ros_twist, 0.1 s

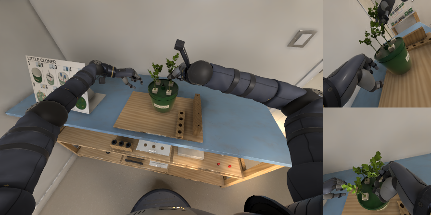R 607 -83 261, 45 61 -66, 81 -59 1, 0, tips 18 37 106, 19 52 108, 7 44 67, -10 41 60, -22 40 55. L 696 93 149, 7 -45 -89, -15 88 -45, 22, tips 15 -21 124, 15 -73 125, 6 -43 74, -10 -40 66, -21 -39 59. Camera 129 -6 564, 67 -5 -74, -8 -100 0

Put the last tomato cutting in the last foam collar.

right_twist: {linear: {x: 0.003, y: -0.001, z: -0.037}, angular: {x: 0.00, y: 0.00, z: 0.00}}
right_gripper: {position: 0.000}
right_thumb: {thumb_x: 0.000, thumb_y: 0.000, thumb_z: 0.000}
right_index: {index_x: 0.000, index_y: 0.000, index_z: 0.000}
right_middle: {middle_x: 0.000, middle_y: 0.000, middle_z: 0.000}
right_ring: {ring_x: 0.000, ring_y: 0.000, ring_z: 0.000}
right_little: {little_x: 0.000, little_y: 0.000, little_z: 0.000}
left_twist: {linear: {x: 0.000, y: 0.000, z: 0.000}, angular: {x: 0.00, y: 0.00, z: 0.00}}
left_gripper: {position: 0.022}
left_thumb: {thumb_x: 0.000, thumb_y: 0.000, thumb_z: 0.000}
left_index: {index_x: 0.000, index_y: 0.000, index_z: 0.000}
left_middle: {middle_x: 0.000, middle_y: 0.000, middle_z: 0.000}
left_ring: {ring_x: 0.000, ring_y: 0.000, ring_z: 0.000}
left_little: {little_x: 0.000, little_y: 0.000, little_z: 0.000}
